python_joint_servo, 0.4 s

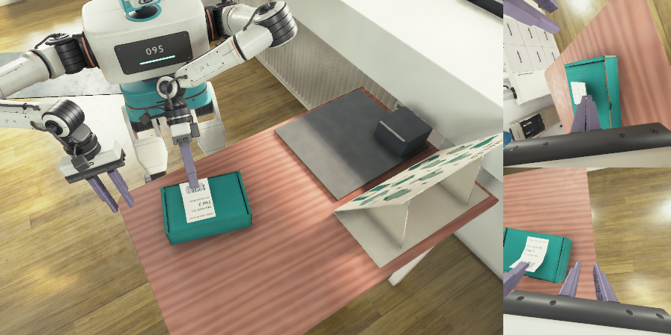R joints 106 49 -94 108 93 -81 64, 498 -185 871, 27 11 -96, -5 -99 -13, 30. L joints 116 12 -112 119 63 -74 20, 479 0 842, 66 -5 -75, -74 6 -67, 0. Torso joints 205. Base. Camera 1029 -5 1608, -57 18 -80, 33 94 -3
right.servo_j([1.853, 0.854, -1.637, 1.890, 1.616, -1.415, 1.110])
right.gripper.move(0.030)
left.servo_j([2.025, 0.205, -1.951, 2.076, 1.095, -1.293, 0.353])
left.gripper.move(0.000)
torso.move(0.205)
base.move(0.000, 0.000, 0.000)

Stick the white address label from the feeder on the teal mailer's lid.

left.servo_j([2.016, 0.204, -1.957, 2.082, 1.078, -1.292, 0.360])
left.gripper.move(0.019)
